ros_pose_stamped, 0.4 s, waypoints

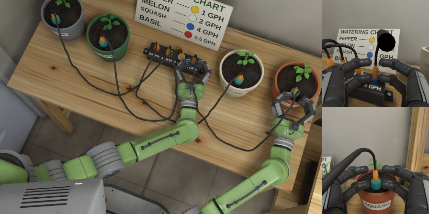R 650 -430 977, 100 3 4, 3 -100 -2, 26, tips 18 -21 130, 18 21 130, -18 21 131, -18 -20 131. L 690 -78 880, 97 24 1, 24 -97 1, 13, tips 19 14 131, 18 -15 131, -18 -14 131, -18 15 131. Base. Camera 102 -175 2226, 27 10 -96, 36 -93 0
right_pose: {position: {x: 0.6503, y: -0.4299, z: 0.9768}, orientation: {x: -0.694, y: -0.004, z: -0.720, w: 0.017}}
right_gripper: {position: 0.0256}
right_thumb: {thumb_x: 0.0183, thumb_y: -0.0207, thumb_z: 0.1304}
right_index: {index_x: 0.0184, index_y: 0.0208, index_z: 0.1304}
right_middle: {middle_x: -0.0184, middle_y: 0.0205, middle_z: 0.1306}
right_ring: {ring_x: -0.0184, ring_y: -0.0203, ring_z: 0.1306}
left_pose: {position: {x: 0.6904, y: -0.0775, z: 0.8798}, orientation: {x: -0.698, y: -0.087, z: -0.706, w: 0.083}}
left_gripper: {position: 0.0133}
left_thumb: {thumb_x: 0.0186, thumb_y: 0.0143, thumb_z: 0.1309}
left_index: {index_x: 0.0184, index_y: -0.0150, index_z: 0.1306}
left_middle: {middle_x: -0.0184, middle_y: -0.0144, middle_z: 0.1305}
left_ring: {ring_x: -0.0184, ring_y: 0.0149, ring_z: 0.1309}
base: {forward: 0.0000, left: 0.0000, turn_left: 0.000}

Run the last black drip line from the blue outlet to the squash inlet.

right_pose: {position: {x: 0.6340, y: -0.4308, z: 0.9772}, orientation: {x: -0.694, y: -0.007, z: -0.720, w: 0.014}}
right_gripper: {position: 0.0260}
right_index: {index_x: 0.0184, index_y: 0.0214, index_z: 0.1306}
right_middle: {middle_x: -0.0184, middle_y: 0.0209, middle_z: 0.1303}
right_ring: {ring_x: -0.0184, ring_y: -0.0211, ring_z: 0.1304}
left_pose: {position: {x: 0.6719, y: -0.0823, z: 0.8804}, orientation: {x: -0.698, y: -0.091, z: -0.706, w: 0.079}}
left_gripper: {position: 0.0012}
left_thumb: {thumb_x: 0.0186, thumb_y: 0.0092, thumb_z: 0.1309}
left_index: {index_x: 0.0184, index_y: -0.0073, index_z: 0.1306}
left_middle: {middle_x: -0.0184, middle_y: -0.0067, middle_z: 0.1305}
left_ring: {ring_x: -0.0184, ring_y: 0.0071, ring_z: 0.1309}
base: {forward: -0.0004, left: -0.0001, turn_left: 0.000}
